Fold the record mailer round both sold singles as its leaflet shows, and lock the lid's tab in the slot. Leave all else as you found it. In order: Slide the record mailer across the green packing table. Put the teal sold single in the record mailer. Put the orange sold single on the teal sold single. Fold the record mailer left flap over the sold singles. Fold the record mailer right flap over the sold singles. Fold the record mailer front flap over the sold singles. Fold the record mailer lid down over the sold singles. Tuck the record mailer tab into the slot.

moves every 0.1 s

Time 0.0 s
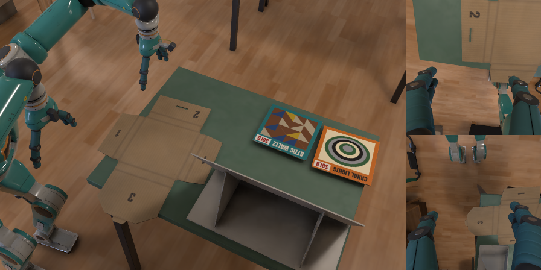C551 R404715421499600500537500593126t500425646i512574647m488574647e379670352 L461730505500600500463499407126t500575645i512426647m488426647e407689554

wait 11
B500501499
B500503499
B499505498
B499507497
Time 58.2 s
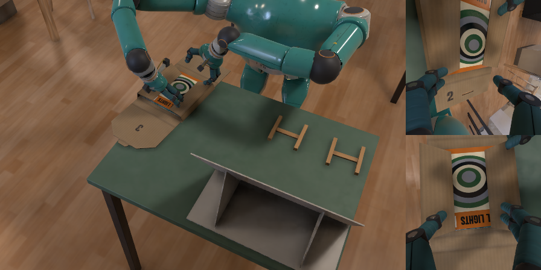C551 R470761508527591530580496440098t500442645i512557647m488558647e437700563 L499750533457582536430444544086t500545646i512447647m488438646e587697471

Rm500498501 L545495524513496503500i500509500m500516501
L546502525513496503500m500516501e534505485
Rt500498501e499502501 L544508523512497503500m500509500e532508487
L536512519512497503500e527517489
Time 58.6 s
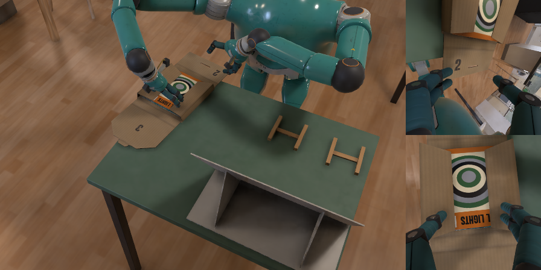C551 R470761508527591530580496440098t500442645i512557647m488558647e437701563 L518750543450572548431433528074t500545646i512455647m488454647e602699464

Re500500500 L525514513511497503500e521524491
R499507501t500497500m500498500 L514512508508498501500e513522494
L506505503504499501500e507510498
L502503501502500500500
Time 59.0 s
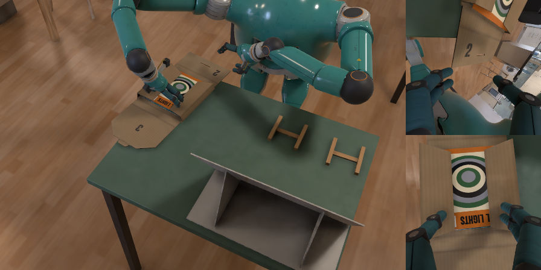C551 R470761507527591530580496440099t500441646i512557647m488557647e437700563 L526754548446564554432428517073t500545646i512455647m488455647e608707462

hold
hold
hold
Rt500498499
hold
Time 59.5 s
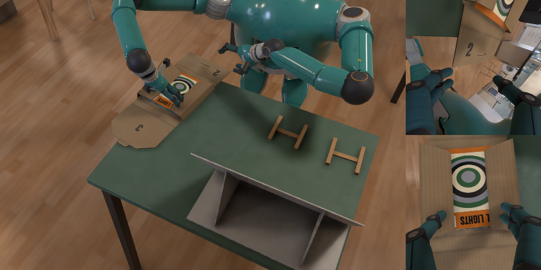C551 R470761507527591530580496440099t500441646i512557647m488557646e437700563 L526754548446564555432429517073t500545646i512455647m488455647e609707462

L498501499
Rm500498501
hold
Rt500499500 L499500500
hold
L499501500t500501500i500502500m500502500
L500518499t500493500i500511500m500511500
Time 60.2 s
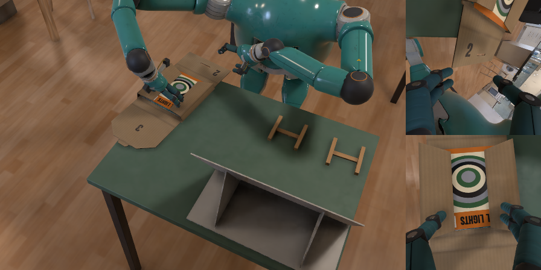C551 R470761508527591530580496440099t500441645i512557647m488557646e437700563 L526754548446564555432429517073t500545646i512456647m488455647e608708462

L500537499t500491500i500512500m500512500
Rm500498501 L492534506t500489500i500512500m500512500
Rt500499501 L481517515t500488500i500512500m500512500e474519507
L484496513t500488500i500512500m500512500e477497506
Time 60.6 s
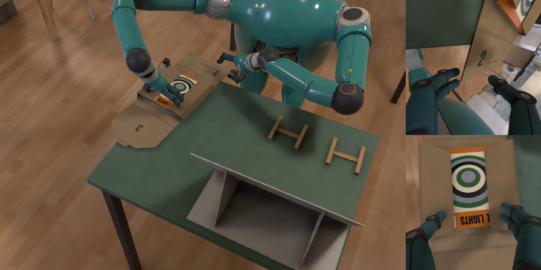C551 R470761507527591530580495440099t500441645i512557647m488557646e437700563 L522766551446564555432428517048t500534646i512469647m488469647e603719463

L495479504t500488500i500506500m500505500
Rm500498501 L498463493498499501500t500494500i500506500m500505500
L493452485496500502500t500498499i500502499m500502499
L484452476495501503500t500495498i500507498m500506499
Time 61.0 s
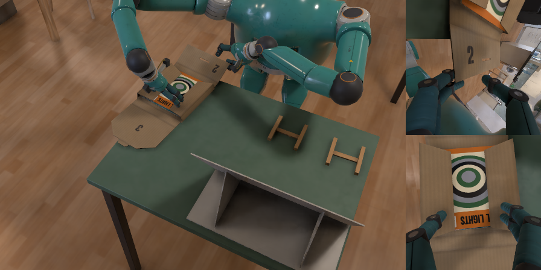C551 R470761507527591530580496440099t500441646i512557647m488558647e437700563 L520752549445565552433428519032t500524646i512474648m488476647e602707463

L478459469494503504500t500489496i500512496m500509497
L473471462494505504500t500486495i500515496m500511497
L469483457494506504500t500488496i500515496m500510497
L470499458493506503500t500507503i500499501m500495502
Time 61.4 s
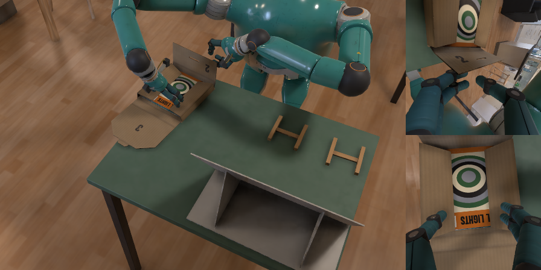C551 R470761507527592530580496440099t500442646i512557647m488558647e437700563 L509739534445566550439427529009t500511641i512484645m488487644e604702463

L474514463492507502500i500494502
L481526475492507501500t500511504i500491503
Rt500498499 L488533485491507499500i500492502
L493531494490507497500i500491502
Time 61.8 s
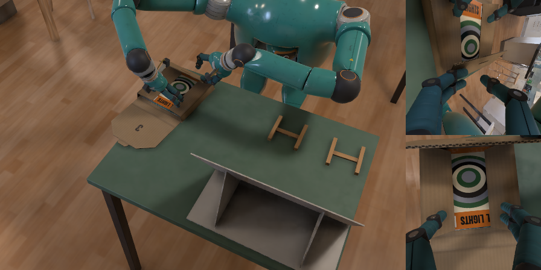C551 R470761507527592530580496440099t500441646i512557647m488558647e437700563 L501747522449571548444430544024t500522645i512482646m488480646e599709464

L496526498490507496500
R499498500 L498522500493505496500i500491502e490498504
R498488499 L500520502496504497500
R498485499t500498500 L502514502i500491502
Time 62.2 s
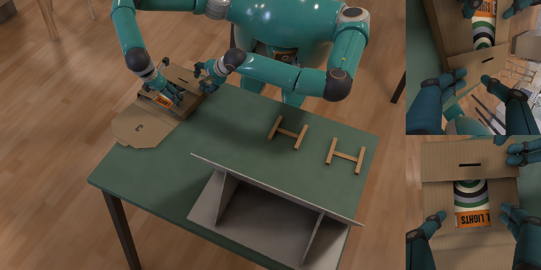C551 R470759507527591530580496440099t500441645i512557647m488557647e437699563 L500756521456578544445438555025t500522645i512480646m488481646e594709466

R499490499t500499500m500499500 L503510502i500491502m500498501
Rt500501500m500501499 Lm500496502
Li500488503m500494502
R500500500 Li500487504m500493503
Li500486504m500492503
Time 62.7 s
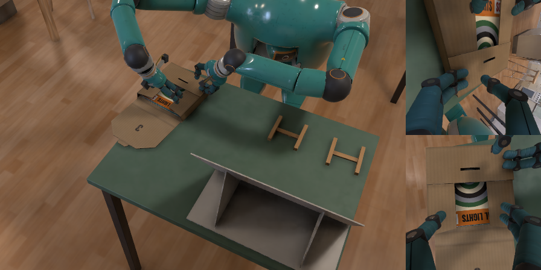C551 R470756507528591530580495440099t500441645i512557647m488557647e437699563 L500757521456579544445438556022t500522645i512483645m488483645e594709466

R499499500500501500500t500503500i500497500m500498500 Li500485504m500491503
R495495498502509502500t500512500i500489500m500489500 Li500484504m500490503
R490489496505519505500t500513500i500488500m500488500 Li500484504m500490503
R482488493507525506500i500488497m500488498 Li500483504m500489503
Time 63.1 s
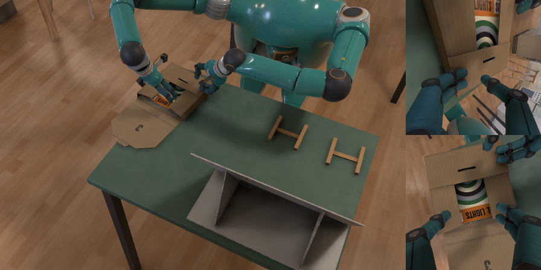C551 R467753506529591529568502426079t500452645i512547646m488547646e437698563 L500757521456579543445438556023t500522645i512482646m488483645e594709466

R475492490507526507500t500505500i500488490m500488491 Li500482504m500488504
R471496489507526507500t500504499i500486485m500487486
R471499489507526507500t500505496i500494492m500490487 Li500482503m500487503
R470501489507526507500t500507491i500497493m500497493 Li500481503m500487503
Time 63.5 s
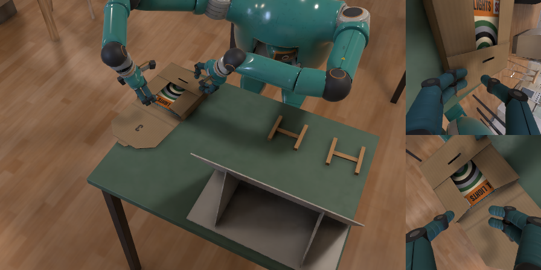C551 R454751501531591527533517407058t500458643i512533634m488532633e437698561 L500756521456578544445438556024t500522645i512481646m488482646e594709466

R471503488507526507500t500509488i500499497m500499497 Lm500486503
R471505488507526507500t500504494 Li500481503
R471506489507526507500t500502496m500499499e503501487 L502510502i500481503m500486503
R471507489507526507500t500502496e504500485 Li500481503m500486503
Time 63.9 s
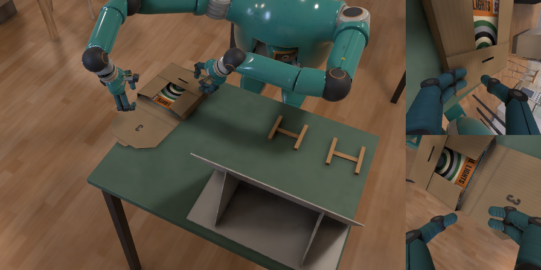C551 R442753496532591525492529405051t500464634i512532631m488532631e438700556 L500756522456578544445438556025t500522645i512480646m488480646e594709466

R471508488507526507500t500503497 Li500481503m500486503
R472510489507525507500t500503501i500496499m500497499 Li500481503m500485503
R473512490507525508500t500501500i500500499m500500499 Li500480503
R475515490507526508500t500500499m500501500
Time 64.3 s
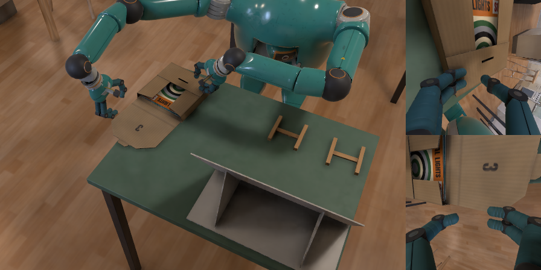C551 R430758492531592523454536419046t500467632i512530630m488531630e441702548 L500756522456578544445438556025t500522645i512479646m488480646e594709466

R477518490506526507500t500500497i500502500 Lm500485503
R483519493506525507500 Lm500485503
R490519496507525507500
R496521498506517504500 Lm500484503
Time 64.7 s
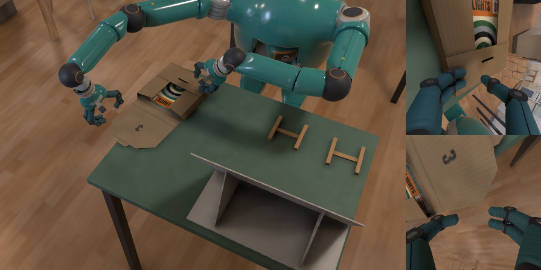C551 R424766489531593520424537446048t500467629i512532630m488532631e443706542 L500756522456578544445438556026t500522645i512479646m488480646e594709466

R501524499504507500500 Li500480503
R513518503e495502508
R525507507e489490525
R522492507498499502500
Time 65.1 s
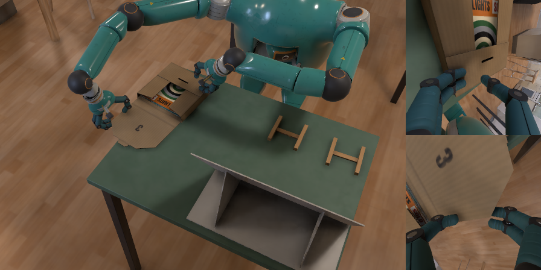C551 R431772491531592522423538449048t500467629i512532630m488532631e441707546 L500756522456578544445438556026t500522645i512479646m488479646e594709466

R511480504496499505500 Lm500484503
R506465506493499509500
R509452512490497512500
R514450520490495514500i500499500 Lm500483503
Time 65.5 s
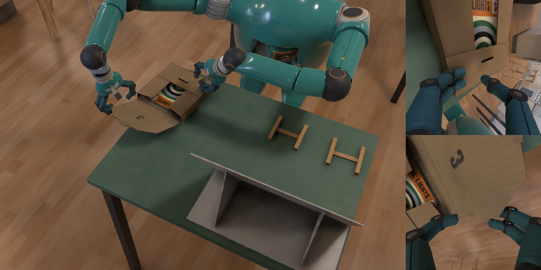C551 R434755495516598511420520443049t500467629i512533631m488532631e438698560 L500756522456578544445438556026t500522645i512479646m488479646e594709466

R517458525491495513500i500498499
R506486510497497504500i500497499
R490516487505499493500
R484538477510500487500i500497499e505513454 Li500481503m500484504
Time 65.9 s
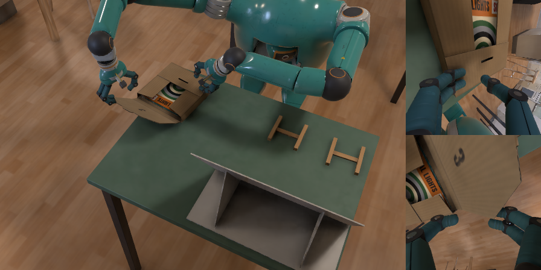C551 R434753496515598511422518440048t500467629i512533631m488532631e437695567 L500756522456578544445438556027t500522645i512478647m488479646e594709466

R486545479510499487500i500497499
R495529468507495492500i500497499
R505510451503490497500i500499500
R519499444499484501500i500501500
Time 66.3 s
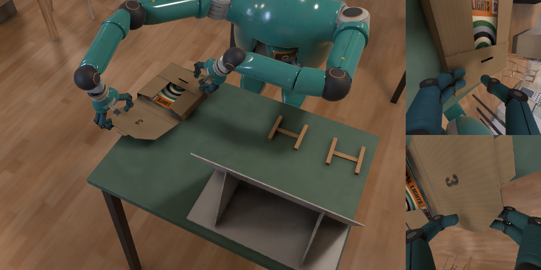C551 R434762480523595521431531434047t500467629i512530630m488532631e444703542 L500756522456578544445438556027t500522645i512478647m488479647e594709466

R529498450498480503500
R523504467497484503500 Lm500483503
R509513484497493502500 Li500482503
R499514495
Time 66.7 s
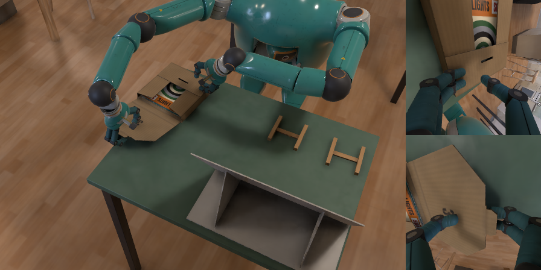C551 R442765469516596521443527422048t500467629i512531630m488532631e452706528 L500756522456578544445438556027t500522645i512478647m488479647e594709466

R498508498499500501500
R499503499
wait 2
Li500483503
hold
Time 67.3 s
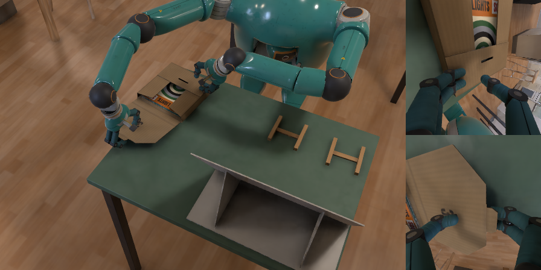C551 R441767468515597521443526422048t500467629i512531630m488532631e452706529 L500756522456578544445438556027t500522645i512478647m488479647e594709466

hold
R499501499
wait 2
R499505498494500505500 Lm500483502
R499508496488500509500e482489526 Li500484503
R499508497486500510500
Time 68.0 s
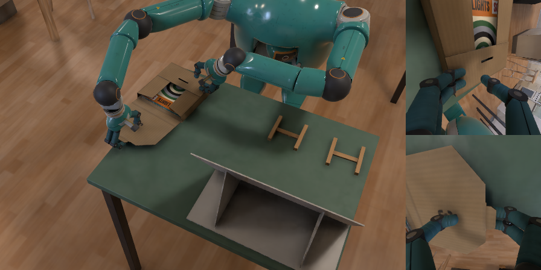C551 R441768467509599512442515420048t500467629i512532631m488532631e448704534 L500756522456578544445438556027t500522645i512478647m488479647e594709466

R499506498485500510500t500501501
R500505499488500508500m500499499
R501502500492500505500m500498499
R503500502495500503500t500502502
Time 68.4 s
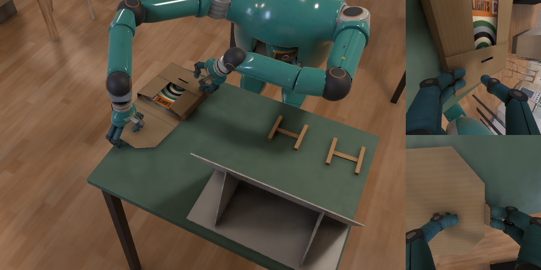C551 R441769467497600496441495419050t500467629i512534631m488534631e443702544 L500756522456578543445438556027t500522645i512478647m488479646e594708466

R504499504497500503500t500501502i500497499m500497498 Lm500483503
R505500506498500502500m500496498
R506501507t500498502
R505502506503500498500t500497502i500496499 Li500485504
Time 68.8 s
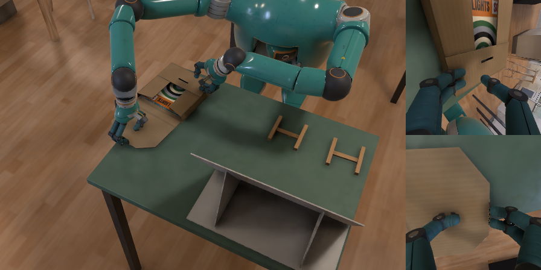C551 R443769469495600493441491420047t500469630i512533631m488533631e441700548 L500756522456578543445438556027t500522645i512478647m488479646e594708466

R504503505506500495500m500496499
R502503503506500495500t500499500i500496499
R501503502503500498500t500500499m500496499
R498499498495500504500i500496499 Li500484503
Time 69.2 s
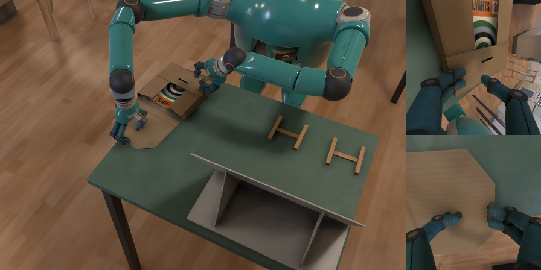C551 R444769470500600499441499419047t500467631i512532630m488531630e442701546 L500756522456578543445438556026t500522645i512479647m488479646e594708466

R494495494489500509500t500500499m500497500
R491494489
R490497486502500499500i500499500m500499500
R492501489511500492500i500502501m500502501
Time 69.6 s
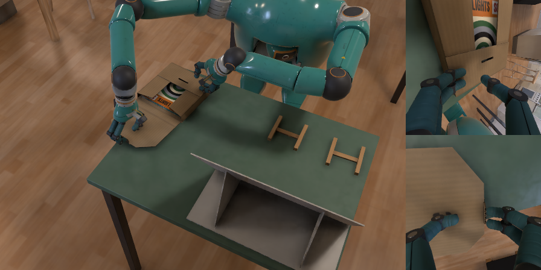C551 R440767466493599491441489420044t500467630i512529630m488529630e442701546 L500756522456579543445438556026t500522645i512479647m488479646e594708466

R496502495516500488500i500503501m500503501
R498502498518500487500
R500500500517500488500 Li500485502
R503498503514500490500
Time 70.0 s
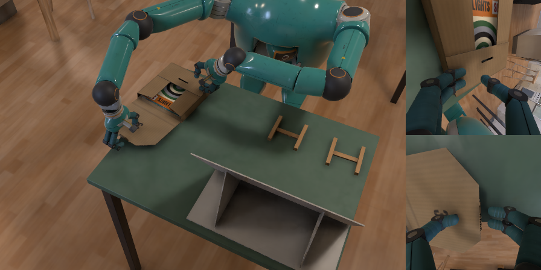C551 R440767466512598516442520421047t500468630i512531631m488531631e451706529 L500756522456579543445438556026t500522645i512479647m488479646e594708466

R506498508508500494500
R509499512504500497500e494495509
R506500511
R503500505
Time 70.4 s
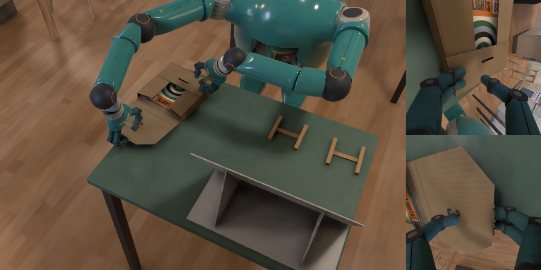C551 R443767470517596524444530423047t500468630i512531631m488531631e452706529 L500756522456579544445438556026t500522645i512479647m488479646e594709466

hold
hold
hold
R502483504495500504500
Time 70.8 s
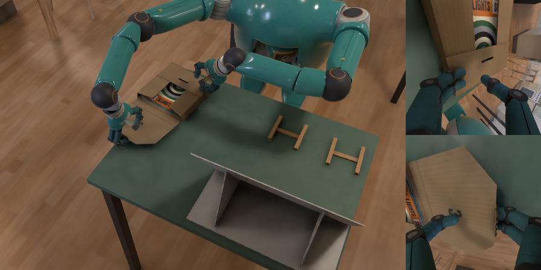C551 R444766471517596523444529423047t500468630i512531631m488531631e451705529 L500756522456578544445438556026t500522645i512479647m488479646e594709466

R506465509489500508500
R511454516487500509500 Lm500482504
R517452522488501508500
R523454529490500507500e487475546
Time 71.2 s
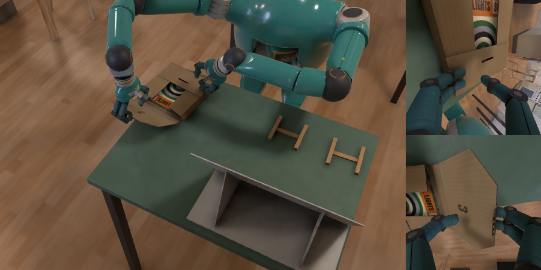C551 R449746478504600505441506420047t500468630i512532631m488532631e443694548 L500756522456578544445438556026t500522645i512479647m488479646e594709466

R528458536493499505500
R534465543495496499500
R538474547496492494500
R541485551495489491500
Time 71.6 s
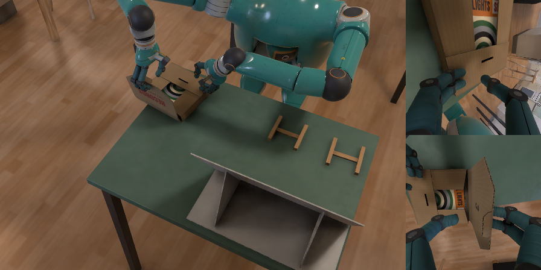C551 R464732497505600496447499415048t500468630i512533631m488532631e439689568 L500756522456578544445438556026t500522645i512478647m488479647e594709466

R543496551494486489500
R541509546493483487500
R536519539492481486500i500498499
R529525531492482486500
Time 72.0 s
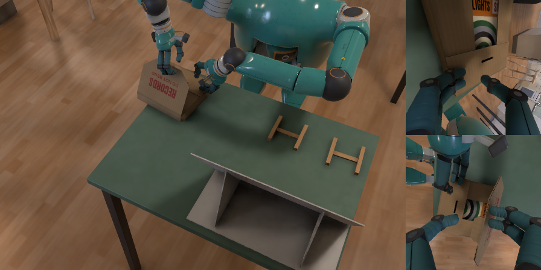C551 R481736516525596487469495405048t500467630i512534631m488532631e438691590 L500756522456578544445438556026t500522645i512478647m488479647e594709466

R523527525493484487500i500497499
R515520515496489491500i500497500
R507510506499494495500i500498500
Ri500500501
